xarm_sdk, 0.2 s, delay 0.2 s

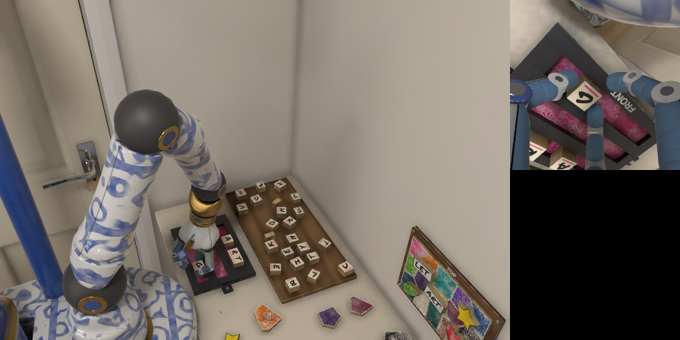R 249 174 34, -21 2 -98, -42 90 11, 35, tips 0 -27 147, 19 11 145, -24 14 147. Camera 203 -620 934, 19 76 -62, 97 -25 -1
arm.set_servo_cartesian([248.7, 174.2, 34.1, 173.5, -10.4, -153.7])
arm.set_gripper_position(207)
arm.move_thumb(0.0, -26.9, 146.7)
arm.move_index(18.7, 10.7, 144.9)
arm.move_middle(-23.6, 14.0, 146.8)

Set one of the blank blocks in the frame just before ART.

arm.set_servo_cartesian([249.9, 175.0, 44.5, 173.6, -10.6, -154.0])
arm.set_gripper_position(230)
arm.move_thumb(0.0, -27.4, 146.7)
arm.move_index(22.8, 13.2, 146.4)
arm.move_middle(-24.0, 14.0, 146.7)
